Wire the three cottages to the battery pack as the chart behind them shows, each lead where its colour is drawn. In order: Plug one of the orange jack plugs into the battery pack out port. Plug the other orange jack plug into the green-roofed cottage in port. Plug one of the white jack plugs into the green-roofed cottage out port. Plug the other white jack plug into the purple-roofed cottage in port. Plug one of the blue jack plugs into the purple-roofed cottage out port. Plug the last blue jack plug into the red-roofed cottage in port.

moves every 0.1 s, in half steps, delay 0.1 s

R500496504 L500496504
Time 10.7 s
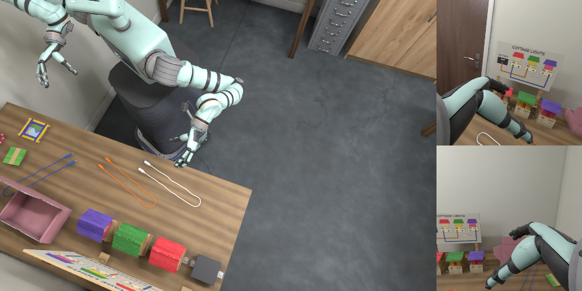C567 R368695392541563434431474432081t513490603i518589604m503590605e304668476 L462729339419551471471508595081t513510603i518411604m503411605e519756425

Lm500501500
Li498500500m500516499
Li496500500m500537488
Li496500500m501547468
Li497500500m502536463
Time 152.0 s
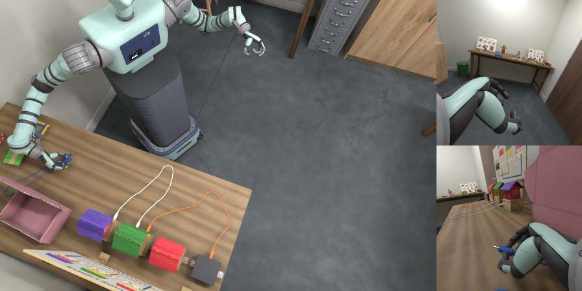C567 R333796353572565525533499406003t515526590i516545592m505538555e302764435 L541755468496553415400500505017t514481590i514440592m505463563e482784545

Rm500500498
hold
R500496500
hold
R502496500500504500500t500505497i502491494
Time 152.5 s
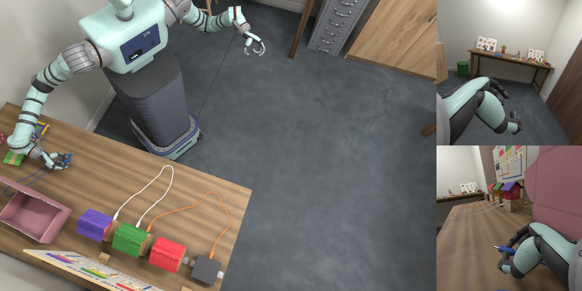C567 R333796353572564525533499406003t515526590i516545592m505538553e302764435 L541755468496553415400500505017t514481590i514440592m505463563e482784545

R506498497500508500500t500506497i502490494
R513498494502514500500t500509496i503487493
R519496492502522500500
R524496489502528500500
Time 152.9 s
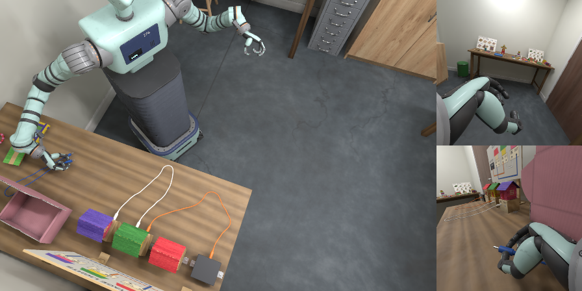C567 R336796352574564519525500403003t515526590i516545592m505538552e303765437 L541755468496553415400500505017t514481590i514440592m505463563e482784545

R528496485502534500500
R530496484502536498500t501510495i503487491
R530498486502536498500t501513494i504485489
R530498486502536500500t501515492i504483487e518518520
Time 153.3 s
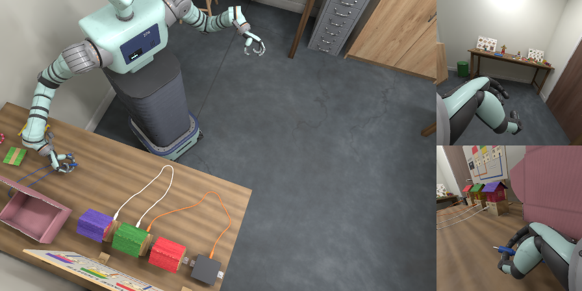C567 R342796347577564501499502400002t515526590i516545593m505538552e306767443 L541755468496553415400500505017t514481590i514440592m505463563e482784545

R530496484502536500500t502517490i505481485e520522517
R532496484502536500500t502519489i505480483e527526511
R532496484502536500500t503521487i506479481e539538509
R532496484502536498500t502520488i505480482e556550503
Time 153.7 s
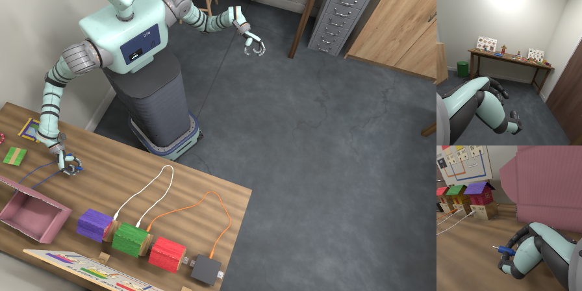C567 R349795343574564481472504404002t515526590i516544592m505538552e310772446 L541755468496553415400500505017t514481590i514440592m505463563e482784545

R532498484502536498500t502516491i504483486e571558499
R532498484504536500500t502518489i505481484
R532498484504536500500t502520488i505479482e572550487
R532498484504536500500t503521487i506479481e560538483
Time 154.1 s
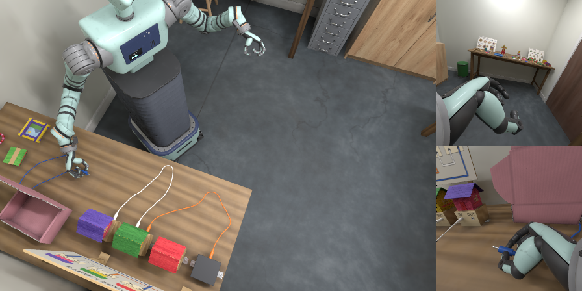C567 R356795338567564462447507416002t515527591i516544592m505538552e325784446 L541755468496553415400500505017t514481590i514440592m505463563e482784545

R532496484504536500500e553530478
R532496482502536500500e552526472
R532498482502536502500e552524468
R532498482504536502500e553522462
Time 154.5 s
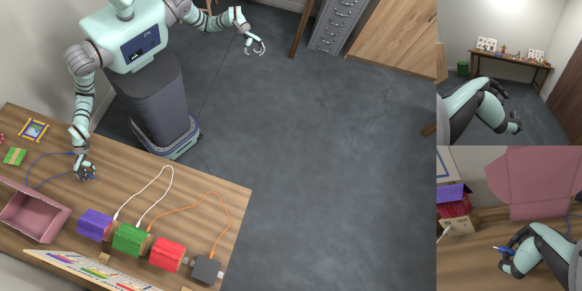C567 R363795334554565447425508434002t515527591i516544592m505538552e337791441 L541755468496553415400500505017t514481590i514440592m505463563e482784545

R532498482504536500500e551518458
R534498482502536500500e550514454
R532496482502536500500e550512452
R532496482504538498500t502519488i505480483e555508448
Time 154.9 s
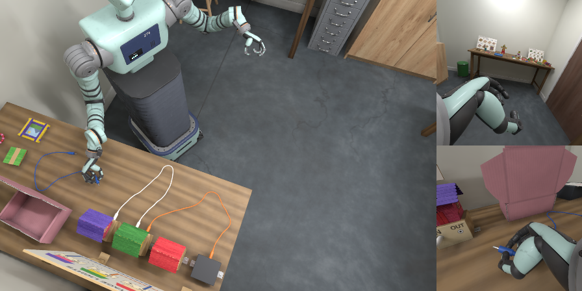C567 R370795329538566435410509457002t515527591i516544592m505538552e348795432 L541755468496553415400500505017t514481590i514440592m505463563e482784545

R532498482504536498500t502521486i505479481e561506449
R532496482504536500500e576504455
R532496482504536500500t502517490i505482485
R535496480502536500500i504482485
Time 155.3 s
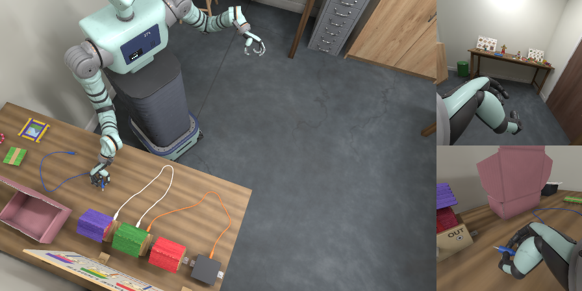C567 R377794324518568429402510485002t514527591i516544592m505538552e362796421 L541755468496553415400500505017t514481590i514440592m505463563e482784545

R535496480502536500500t503519488i505480483
R533496480504536500500t503521486i506479481
R531498478502536500500
R529498475502534500500t502519488i505480483
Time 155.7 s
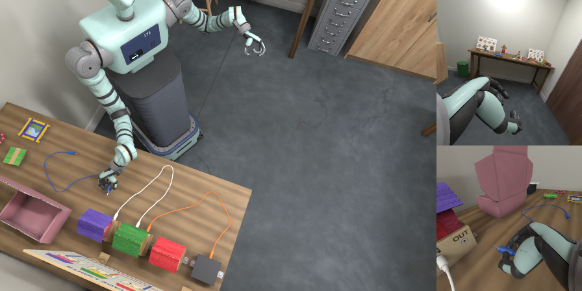C567 R384794320498569428401510513002t515527591i516544592m505538552e382793413 L541755468496553415400500505017t514481590i514440592m505463563e482784545

R525500473502530500500t502518488i505481484e556466454
R516504470502524498500t502519488
R502506468502514498500t502515491i504483487
R493506471500506500500e513484473
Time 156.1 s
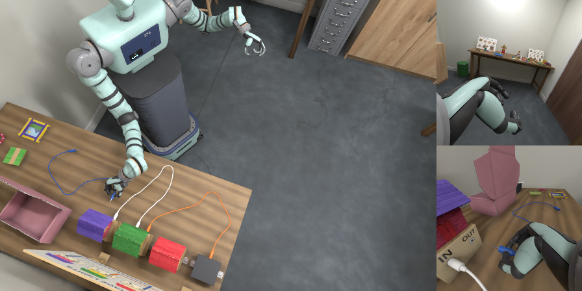C567 R388795313483570431406510533002t515527591i516544592m505538552e395786403 L541755468496553415400500505017t514481590i514440592m505463563e482783545

R489506474t502517489i504482485e508490483
R490504483t502519487i505480483e501494488
Rt502515491i504483487
Rt501511494i503487491m500501499
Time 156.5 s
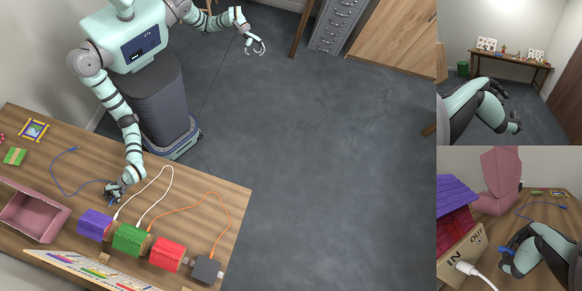C567 R387797308482570431407510535002t515527591i516544592m505538552e397784399 L541755468496553415400500505017t514481590i514440592m505463563e482784545

Rt501509495i503488492
R498498500
Rm500500501
hold
hold
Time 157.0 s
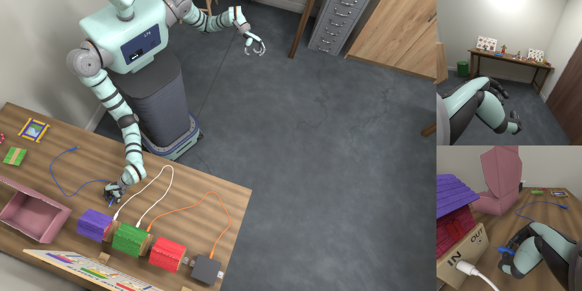C567 R387797308482570431407510535003t515526591i516544592m505538552e397784398 L541755468496553415400500505017t514481590i514440592m505463563e482784545

hold
hold
R496498502
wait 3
R497496494
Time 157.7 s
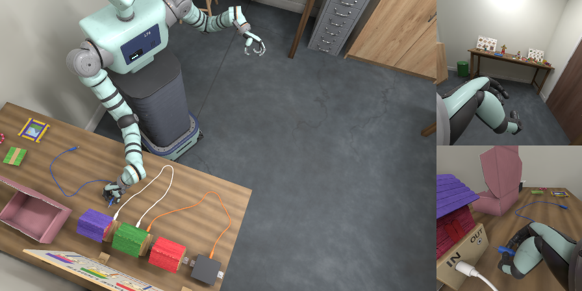C567 R386797308482570431407510535003t515526591i516544592m505538553e396784399 L541755468496553415400500505017t514481590i514440592m505463563e482784545

R492496487502500498500
R488498482
R486498480502500498500
R488496482502500498500
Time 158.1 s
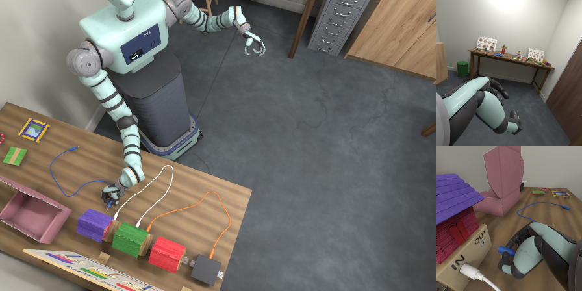C567 R385797305482571432407510535003t515526591i516544593m505538553e396783396 L541755468496553415400500505017t514481590i514440592m505463563e482784545

R492498487502500498500
R495496493
hold
hold
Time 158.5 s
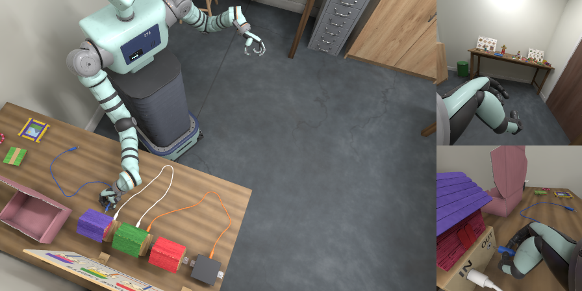C567 R383797302483572433407511535003t515526591i516544593m505538553e395781393 L541755468496553415400500505017t514481590i514440592m505463563e482784545

hold
R497500496502502500500
R493500491502504500500
R493498491
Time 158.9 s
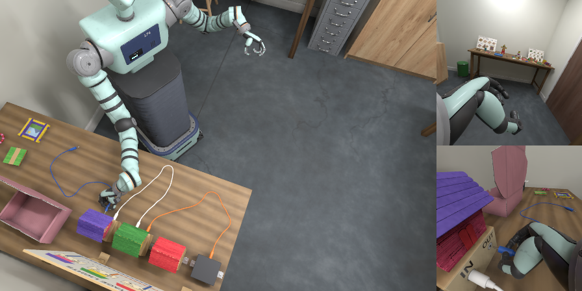C567 R383797301482573434407510536003t515526591i516544593m505538553e396781392 L541755468496553415400500505017t514481590i514440592m505463563e482784545

R497498494
R497496496
R495496493t501512493i503486490
R495498491t502514492i504484488
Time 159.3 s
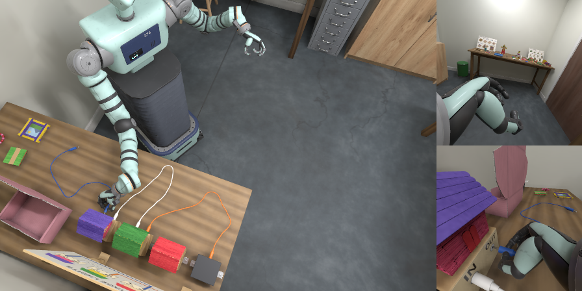C567 R382797300481573434408510537003t514526590i516544593m505538553e395780391 L541755468496553415400500505017t514481590i514440592m505463563e482784545

R495500489t502516491i504482486
Rt504518490i505481484
Rt504520488i505479482
R495500491t505521487i506478480
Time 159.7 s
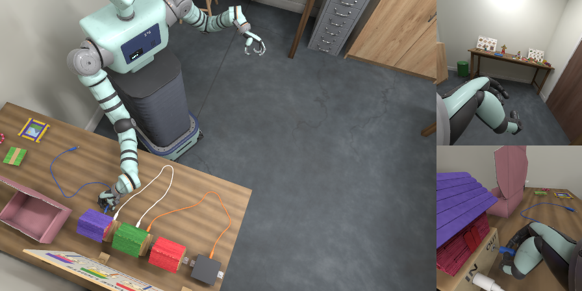C567 R382797300481572434408510537003t513526590i516545593m505538553e395779390 L541755468496553415400500505017t514481590i514440592m505463563e482784545

hold
Ri505479481
hold
hold
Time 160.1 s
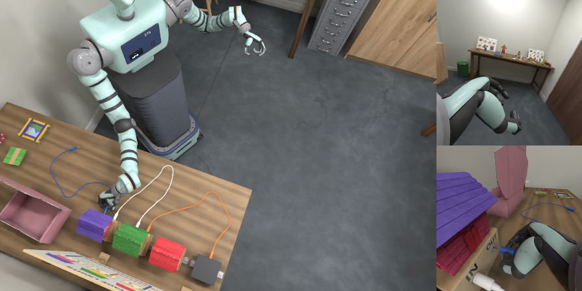C567 R382797300481572434408510537002t514527590i516545593m505538553e395779390 L542755468496553415400500505017t514481590i514440592m505463563e482784545

hold
hold
hold
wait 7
R497500496
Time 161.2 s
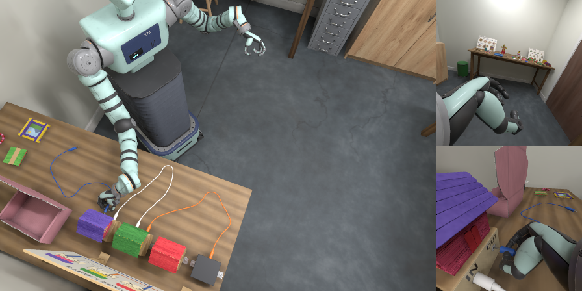C567 R382797300482572434407510537002t514527590i516545593m505538553e395779390 L541755468496553415400500505017t514481590i514440592m505463563e482784545

R498500502
R498500504
R499498506i506478481
R500494504
